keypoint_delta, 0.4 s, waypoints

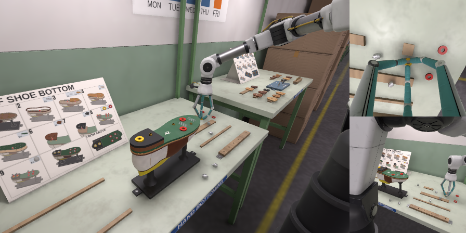R 179 469 931, 1 100 0, 89 0 46, 11, tips 0 -10 198, 11 6 199, -11 6 199. Base. Camera 482, 2 45 89, 100 -5 0

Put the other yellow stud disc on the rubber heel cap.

R495457490509501505490501495t500503499i496498498m504498498 B500500500
